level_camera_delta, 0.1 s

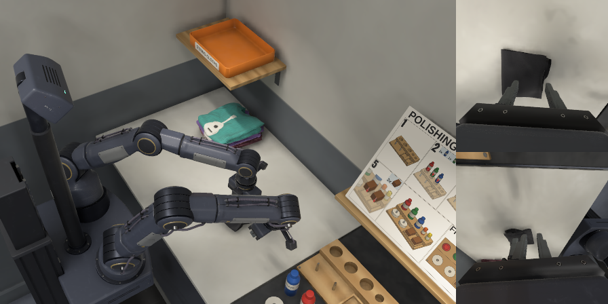R 127 1258 891, -27 90 33, -77 0 -64, 20. L 87 1337 1047, -3 100 3, 68 4 -73, 56. Base. Camera 1404, 2 72 70, 100 -3 0

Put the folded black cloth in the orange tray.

L500497501498500498497 B500500500
